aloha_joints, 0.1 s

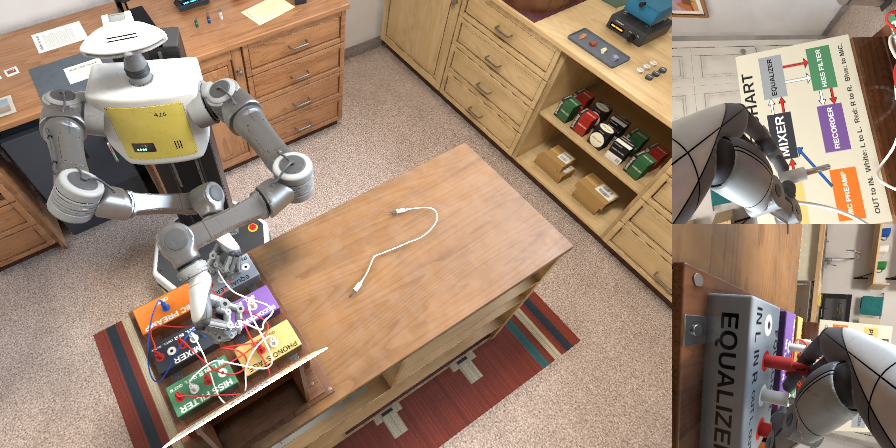R joints 105 8 -111 113 31 -89 73, 532 161 74, 68 -44 -59, 56 83 3, 14, tips 16 30 122, 17 73 124, 6 47 80, -11 44 71. L joints 85 48 -71 94 33 -92 23, 781 247 290, 27 76 -59, -94 33 0, 2, tips 17 -37 122, 19 -62 123, 7 -48 70, -11 -46 62. Torso joints 678. Base. Camera 1193 389 1288, -55 9 -83, 14 99 2
[1.482, 0.833, -1.242, 1.643, 0.572, -1.599, 0.402, 0.02, 0.017, -0.037, 0.122, 0.019, -0.062, 0.123, 0.007, -0.048, 0.070, -0.011, -0.046, 0.062, 1.831, 0.133, -1.930, 1.976, 0.541, -1.552, 1.274, 0.13, 0.016, 0.030, 0.122, 0.017, 0.073, 0.124, 0.006, 0.047, 0.080, -0.011, 0.044, 0.071, 0.678, 0.000, 0.000, 0.000]

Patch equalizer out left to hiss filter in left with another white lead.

[1.487, 0.777, -1.260, 1.590, 0.563, -1.633, 0.432, 0.00, 0.018, -0.041, 0.121, 0.020, -0.057, 0.121, 0.007, -0.048, 0.069, -0.011, -0.046, 0.062, 1.881, 0.156, -1.873, 2.035, 0.603, -1.584, 1.253, 0.13, 0.016, 0.031, 0.122, 0.018, 0.073, 0.124, 0.006, 0.048, 0.081, -0.011, 0.044, 0.071, 0.679, 0.000, 0.000, 0.000]
